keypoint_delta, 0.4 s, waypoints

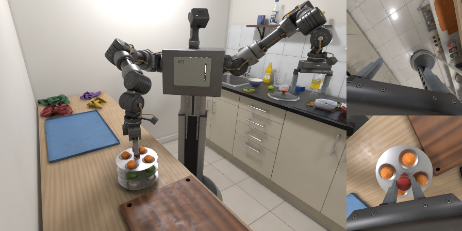R -157 477 754, 1 100 0, 22 0 -98, 33. L 584 253 877, 0 100 0, -99 0 17, 110. Base. Camera 643, 0 39 92, 100 0 0

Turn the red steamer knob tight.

R500500500507500496494500503 L500500500
